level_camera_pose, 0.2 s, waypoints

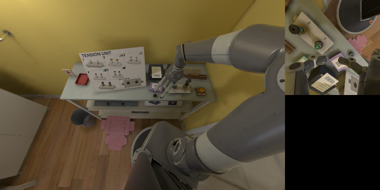R 198 606 384, -1 100 0, -75 -1 -66, 31, tips 0 -28 158, 30 122 159, 0 26 160, -30 125 157. Camera 712, 0 90 44, 100 0 0
R550652346499600500425499434031t500500500i500500500m500500500r500500500

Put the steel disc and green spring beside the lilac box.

R557652349500600500433500426032i500503497m500500501
